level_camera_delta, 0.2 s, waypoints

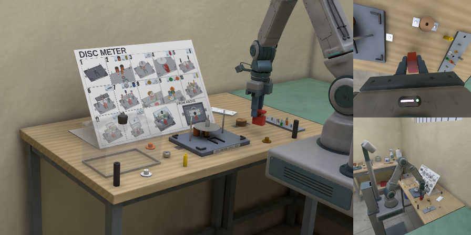R 313 551 1791, 1 100 1, 57 -1 82, 26. Base. Camera 631, 2 31 95, 100 -5 0

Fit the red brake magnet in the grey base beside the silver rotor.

R487490482500464500494
